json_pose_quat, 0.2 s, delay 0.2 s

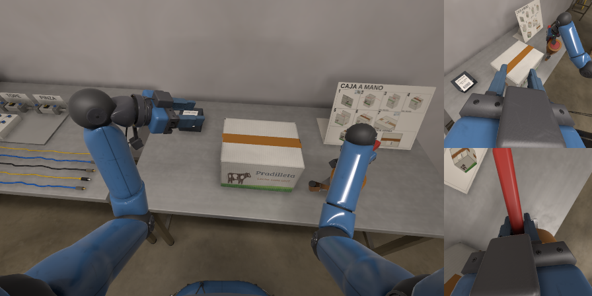R 548 -503 172, 18 -45 -87, -84 -53 10, 26. L 506 72 455, 47 -75 -46, -88 -46 -13, 46. Base. Head 0 52. Camera 106 0 816, 62 0 -78, 0 -100 0
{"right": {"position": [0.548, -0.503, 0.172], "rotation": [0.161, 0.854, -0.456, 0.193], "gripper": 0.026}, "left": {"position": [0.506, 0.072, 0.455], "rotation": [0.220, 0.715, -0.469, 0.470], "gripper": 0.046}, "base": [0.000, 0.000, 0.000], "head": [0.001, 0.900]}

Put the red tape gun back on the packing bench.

{"right": {"position": [0.563, -0.564, 0.094], "rotation": [0.078, 0.859, -0.498, 0.095], "gripper": 0.000}}
